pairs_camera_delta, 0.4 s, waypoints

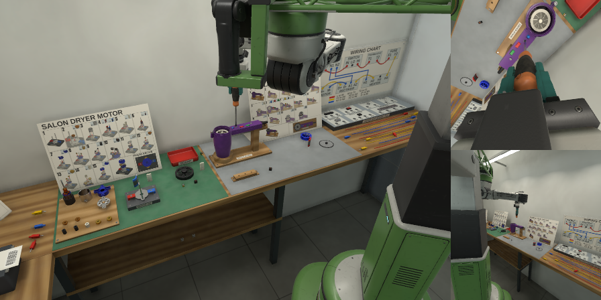R 44 -248 1213, 3 83 55, -96 -14 26, 33. Base. Camera 793, -3 -83 -55

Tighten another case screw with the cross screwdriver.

position x=+3 y=+4 z=-2 rotation rx=+1.6 ry=+46.3 rz=+30.8 grip=-9
